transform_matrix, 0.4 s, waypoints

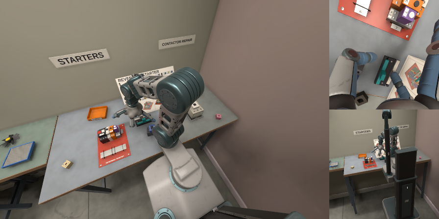R 443 152 111, 7 14 -99, 91 -42 1, 50, tips 0 -34 157, 124 0 138, 0 34 157, -124 0 138. Base. Camera 9 133 697, 58 -25 -78, -40 -92 0
matrix: 0.409 0.910 0.073 0.443 0.899 -0.415 0.136 0.152 0.154 0.010 -0.988 0.111; gripper: 0.050; thumb: 0.000 -0.034 0.157; index: 0.124 0.000 0.138; middle: 0.000 0.034 0.157; ring: -0.124 0.000 0.138
base: 0.000 0.000 0.000

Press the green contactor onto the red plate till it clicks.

matrix: 0.765 0.641 0.055 0.395 0.640 -0.767 0.039 0.029 0.068 0.005 -0.998 0.113; gripper: 0.049; index: 0.123 0.000 0.139
